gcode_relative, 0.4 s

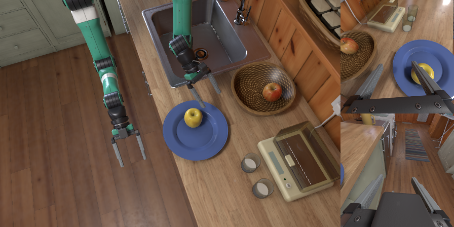R 535 -200 951, 84 0 -54, 0 -100 0, 80. L 415 166 1022, 62 30 -73, 44 -90 0, 80. Base. Camera 880 -99 1940, -44 9 -89, 31 95 -6

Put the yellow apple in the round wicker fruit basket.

T2 G91 G1 X-7.0 Y-69.2 Z-0.9 A0.5 B-0.6 C-9.2 S80.0
